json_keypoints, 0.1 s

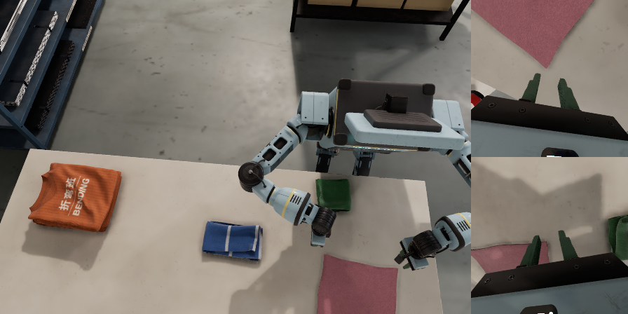R 479 -197 918, 7 -1 -100, -100 6 -7, 36. L 532 152 914, 8 -2 -100, -95 -30 -7, 36. Base. Camera 897 -434 2418, -45 -7 -89, -10 99 -3
{"right": {"points": [470.8, -196.4, 1037.5, 506.6, -199.1, 919.7, 451.1, -195.5, 915.9]}, "left": {"points": [522.2, 153.7, 1033.1, 505.5, 143.4, 911.4, 558.9, 160.0, 915.6]}, "base": [0.0, 0.0, 0.000]}

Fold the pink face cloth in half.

{"right": {"points": [486.6, -170.3, 1025.9, 522.5, -173.5, 908.1, 467.0, -169.2, 904.3]}, "left": {"points": [529.4, 149.4, 1022.9, 511.4, 143.5, 901.1, 566.7, 151.7, 905.5]}}
